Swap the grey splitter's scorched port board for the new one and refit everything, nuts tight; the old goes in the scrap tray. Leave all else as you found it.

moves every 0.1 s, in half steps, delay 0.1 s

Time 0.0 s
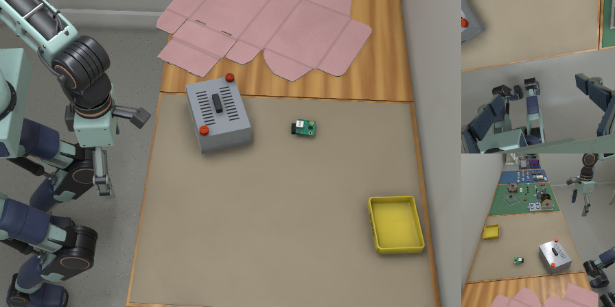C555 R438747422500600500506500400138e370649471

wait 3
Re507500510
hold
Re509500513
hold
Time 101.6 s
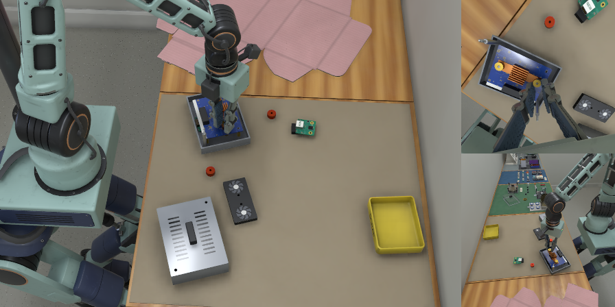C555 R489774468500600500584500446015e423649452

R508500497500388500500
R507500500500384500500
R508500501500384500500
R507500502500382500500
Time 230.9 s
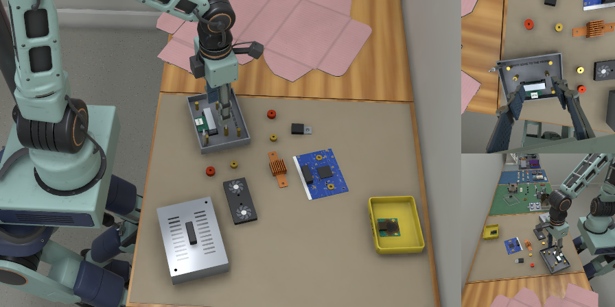C555 R491768471499600500552500414037e420648453

R563500461499446498500e536514546
R565504457499446498500
R564510458499446498500
R562512459500446500500
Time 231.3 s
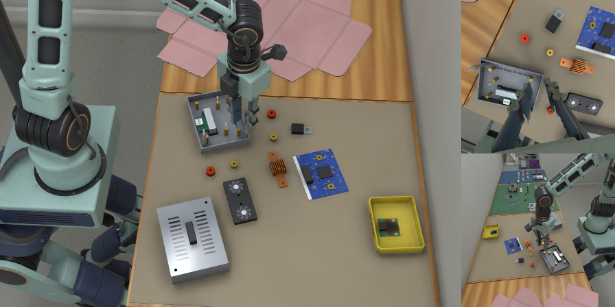C555 R503769463500600500578500438028e430652461

R564512458500446500500
R564512458500446497500
R561514458500446497500
R561512458499446498500
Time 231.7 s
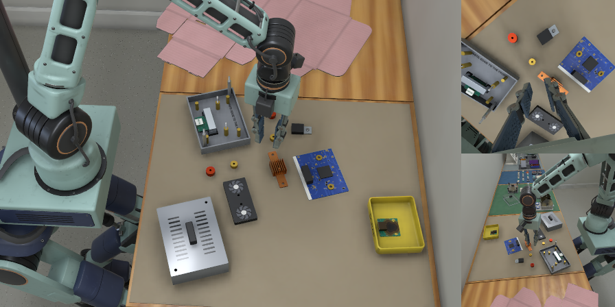C555 R517772454500600500596500473028e443656463

R562512459499446498500e556526499
R562512459499448498500
R560512461499450498500
R548510467502460499500
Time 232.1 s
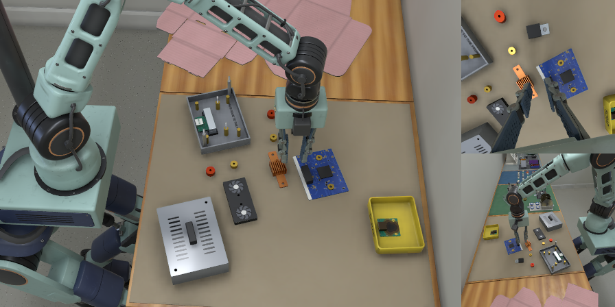C555 R530775446499600499599501512028e455662461

R532506479502472499500
R517502490499484498500
hold
R500500500
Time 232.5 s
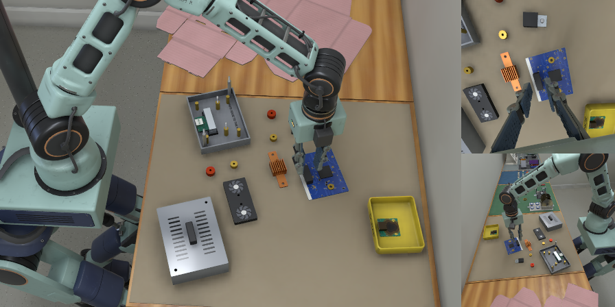C555 R535776443500600500597501526028e459664459

hold
R500504500502500499497
R500520500
R499538498
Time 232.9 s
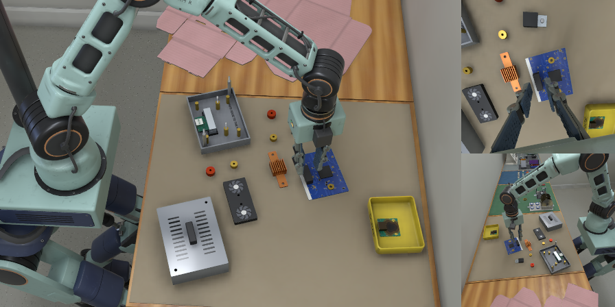C555 R535779443500600500597500526025e460664459

R498538501
R500524500
R500510500
R500504500
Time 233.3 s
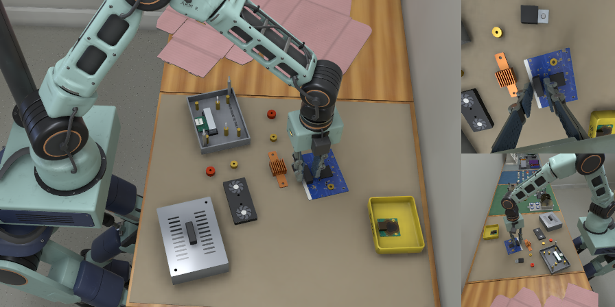C555 R535783443500600500597500526025e462666459

hold
R500500500500500500475
hold
hold
